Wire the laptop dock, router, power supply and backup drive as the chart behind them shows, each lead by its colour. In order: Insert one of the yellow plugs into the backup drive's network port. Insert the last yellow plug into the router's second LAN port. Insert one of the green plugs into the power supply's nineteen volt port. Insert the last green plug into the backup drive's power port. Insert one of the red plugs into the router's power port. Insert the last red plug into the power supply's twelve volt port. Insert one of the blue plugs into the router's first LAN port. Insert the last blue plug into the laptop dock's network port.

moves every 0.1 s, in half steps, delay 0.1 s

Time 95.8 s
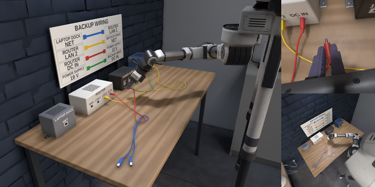C525 R480631553446582520535500594011e597584566

R513516603502514500500e524494501
R505520586500514500500e510502499
R498522565500510500500
R491520541502506500500
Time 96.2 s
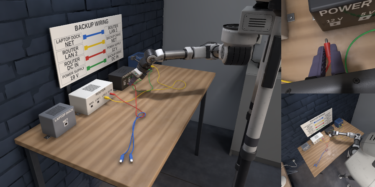C525 R483636575449582526545500589011e602584566

R489516524500504500500
R493510509500504500500
hold
hold
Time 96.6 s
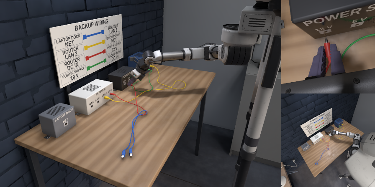C525 R481638578450582527547500588011e600585566

hold
R495498505
R489498509
R489500509
R489500507
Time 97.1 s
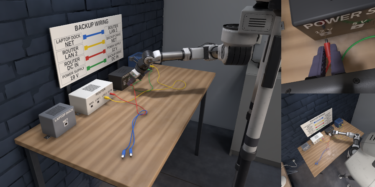C525 R480638579450582527547500588011e599585566

R489498505
R490498503
R492500503
R493500505500498502500
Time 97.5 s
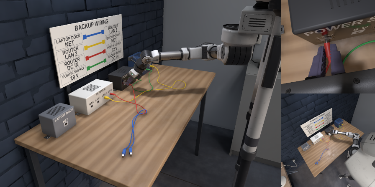C525 R478638580450582527548500588011e597584566

hold
R494500503
hold
hold
R489498505
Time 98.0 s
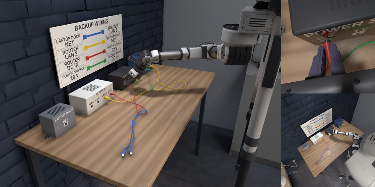C525 R478638580450582527547500588011e597584566

R483498508
R481500510
R477500513
R473502513
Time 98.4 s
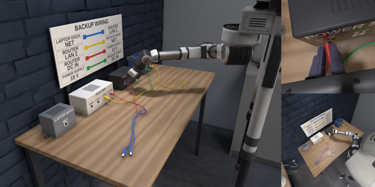C525 R477638581451583526547500588011e595584566

R477504511
R477502513
R477500513
hold
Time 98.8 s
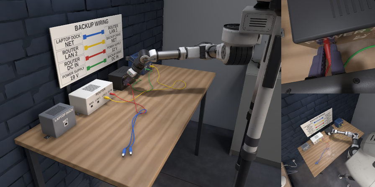C525 R476638581452584526547500588011e594584566

hold
R487498508
R493498505
R496498500
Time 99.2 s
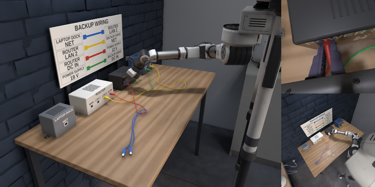C525 R476638581451583526547500588011e594584566

R500496500
R502496498
hold
hold
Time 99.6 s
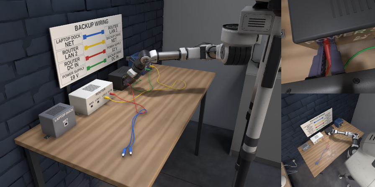C525 R476638581450582527547500588011e595584566

R502496498500500500516
hold
hold
hold
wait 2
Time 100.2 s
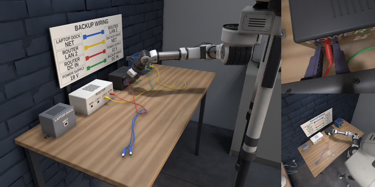C525 R476638581449582527547500588026e595584566

hold
hold
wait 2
R513480492500498500500
R526462481500494500500
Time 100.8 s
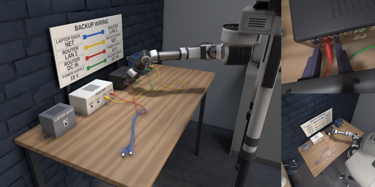C525 R477636580449582527547500589027e596584566

R528456450500482500500
R522464421500470500500
R516476405500464500500
R509484398500462500500
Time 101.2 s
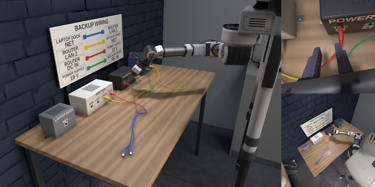C525 R481629568445582519532500595027e602581567

R507490396500460500500
R505492397498460500500
R503494397498462500500
R503496397500462500500
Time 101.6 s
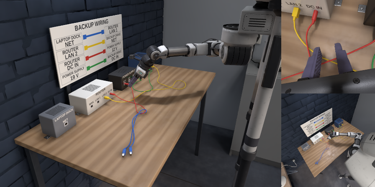C525 R483626546442582502503500600027e604579567

R501498397500462500500
R501500397498462500500
R501502397498462500500
R501502397498462500500
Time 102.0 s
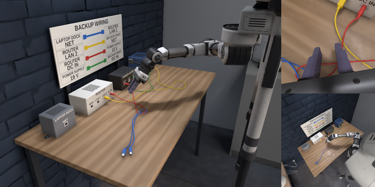C525 R483626523444581486475500597027e599579567

R499502397498462500500
R499502397500462502500
R499504397500462502500
R499504397498462500500
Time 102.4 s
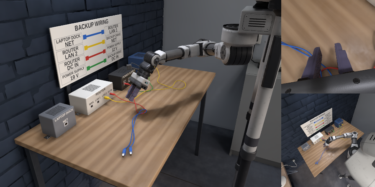C525 R482626501450581470448499585027e589579567

R499506397498462500500
R497508398500462500500
R497508398500462500500
R497510398500462500500
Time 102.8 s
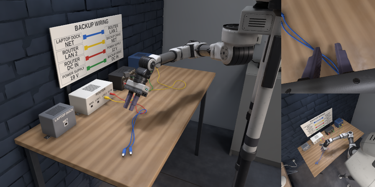C525 R482628478461581457426500567027e574580564

R498512400498464500500
R498512400498464500500
R496516400500462502500
R496518402500462502500
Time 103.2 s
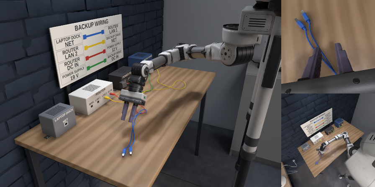C525 R481631456475581447410500543027e556582557

R496520416498468500500
R496520434498474500500
R496520454500482500500
R498518470500488500500
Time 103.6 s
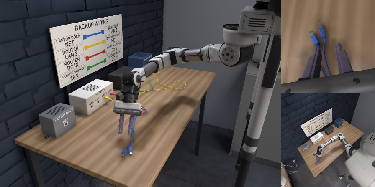C525 R480635439487580442402500521027e542584546

R498510486
hold
hold
hold
hold
